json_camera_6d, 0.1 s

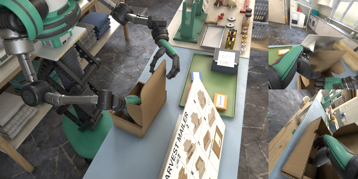R 9 112 948, 37 74 56, 53 -67 52, 42, tips 15 18 124, 21 76 125, 4 75 125, -13 76 122, -27 78 109. L 108 -66 832, -37 93 -4, -86 -33 40, 57, tips 16 -5 124, 21 -77 125, 4 -77 125, -13 -77 122, -28 -79 109. Base. Camera 784, -9 -68 -73
{"right": {"position": [0.009, 0.112, 0.948], "rotation": [-0.761, -0.104, 0.641, 0.532, -0.666, 0.523], "gripper": 0.042, "thumb": [0.015, 0.018, 0.124], "index": [0.021, 0.076, 0.125], "middle": [0.004, 0.075, 0.125], "ring": [-0.013, 0.076, 0.122], "little": [-0.027, 0.078, 0.109]}, "left": {"position": [0.108, -0.066, 0.832], "rotation": [-0.357, -0.185, -0.916, -0.856, -0.327, 0.400], "gripper": 0.057, "thumb": [0.016, -0.005, 0.124], "index": [0.021, -0.077, 0.125], "middle": [0.004, -0.077, 0.125], "ring": [-0.013, -0.077, 0.122], "little": [-0.028, -0.079, 0.109]}, "base": [0.000, 0.000, 0.000]}

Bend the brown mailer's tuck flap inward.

{"right": {"position": [0.010, 0.117, 0.955], "rotation": [-0.766, -0.108, 0.633, 0.534, -0.655, 0.535], "gripper": 0.047, "thumb": [0.015, 0.018, 0.125], "index": [0.022, 0.084, 0.126], "middle": [0.003, 0.075, 0.125], "ring": [-0.013, 0.076, 0.122], "little": [-0.027, 0.079, 0.110]}, "left": {"position": [0.123, -0.086, 0.843], "rotation": [-0.354, -0.184, -0.917, -0.857, -0.329, 0.397], "gripper": 0.050, "thumb": [0.015, -0.012, 0.124], "index": [0.021, -0.077, 0.125], "middle": [0.004, -0.077, 0.125], "ring": [-0.013, -0.076, 0.121], "little": [-0.028, -0.079, 0.109]}, "base": [0.000, 0.000, 0.000]}
